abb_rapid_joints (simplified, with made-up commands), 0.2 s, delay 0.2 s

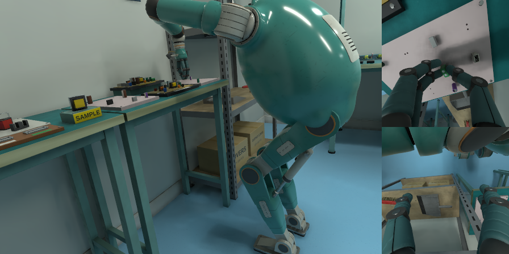R joints 53 110 40 135 -30 113 166, 220 -283 1036, 1 -1 -100, 0 100 -1, 126, tips 0 -75 146, 12 74 147, -12 74 147. L joints 139 40 -101 85 -67 74 45, 537 1 841, 0 -1 -100, 92 -38 1, 6, tips 0 10 144, 12 -16 146, -12 -11 147. Torso joints 330. Base. Camera -321 1001 949, 62 -73 -29, -78 -61 -12
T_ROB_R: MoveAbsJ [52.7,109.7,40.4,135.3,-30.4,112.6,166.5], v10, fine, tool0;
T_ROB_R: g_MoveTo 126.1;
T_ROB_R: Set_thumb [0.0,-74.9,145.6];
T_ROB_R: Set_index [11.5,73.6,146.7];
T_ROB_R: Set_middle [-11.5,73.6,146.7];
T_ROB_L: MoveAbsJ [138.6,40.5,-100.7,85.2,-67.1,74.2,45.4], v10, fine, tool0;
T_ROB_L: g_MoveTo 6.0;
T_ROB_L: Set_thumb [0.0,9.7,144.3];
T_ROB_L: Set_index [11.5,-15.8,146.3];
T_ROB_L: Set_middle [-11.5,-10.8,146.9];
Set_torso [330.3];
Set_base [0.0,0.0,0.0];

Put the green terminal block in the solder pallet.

T_ROB_L: MoveAbsJ [138.7,46.1,-98.5,93.7,-69.2,75.4,20.5], v200, fine, tool0;
T_ROB_L: g_MoveTo 0.0;
T_ROB_L: Set_thumb [0.0,3.8,141.5];
T_ROB_L: Set_index [11.5,-15.7,146.4];
T_ROB_L: Set_middle [-11.5,-3.5,144.0];
Set_base [0.1,-0.1,0.0];
